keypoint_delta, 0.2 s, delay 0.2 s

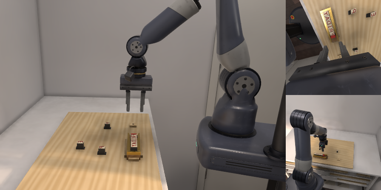R -16 306 846, -1 100 0, -100 -1 -5, 38. Base. Camera 1269, 1 29 96, 100 -4 0

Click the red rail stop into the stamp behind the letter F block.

done
